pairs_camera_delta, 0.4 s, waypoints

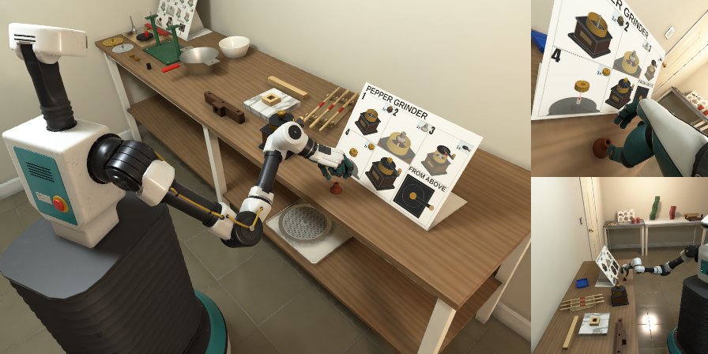R 228 -7 1278, 31 71 63, 94 -14 -30, 38, tips 15 21 125, 24 73 125, 7 73 125, -10 40 66, -21 39 60. Base. Camera 909, -7 -76 -65

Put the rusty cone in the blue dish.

position x=+2 y=+31 z=+26 thumb thumb_x=+0 thumb_y=+0 thumb_z=+0 index index_x=+0 index_y=+0 index_z=+0 middle middle_x=+0 middle_y=+1 middle_z=+0 ring ring_x=+0 ring_y=+0 ring_z=-1 little little_x=+0 little_y=+0 little_z=+0 | base forward=+0 left=+0 turn_left=+0.0
